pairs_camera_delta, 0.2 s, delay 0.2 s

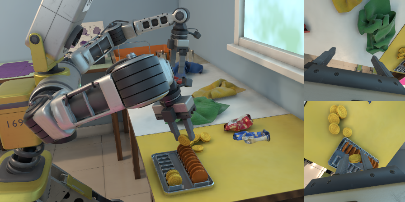R 96 102 925, 35 86 37, 81 -8 -58, 36. L 104 -142 1315, -6 94 32, 21 33 -92, 110. Base. Camera 514, -7 -93 -35

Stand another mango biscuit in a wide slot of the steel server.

R: position x=-30 y=+23 z=-37 rotation rx=-8.7 ry=-32.0 rz=+0.0 grip=-3 | L: position x=+0 y=+0 z=+0 | base forward=+0 left=+0 turn_left=+0.0
